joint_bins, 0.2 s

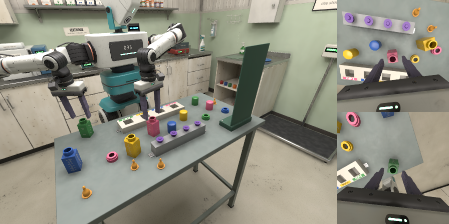R joints 107 98 -102 141 -81 95 -94, 238 -342 120, -9 9 -99, -68 -73 0, 66. L joints 105 -7 -109 69 -68 77 -101, 461 -86 119, 0 0 -100, 15 -99 0, 66. Torso joints 380. Base. Camera 1004 -437 485, -67 56 -49, 65 76 -3

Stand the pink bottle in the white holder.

128 128 128 128 128 128 128 131 121 126 124 126 125 125 126 132 128 128 128 128
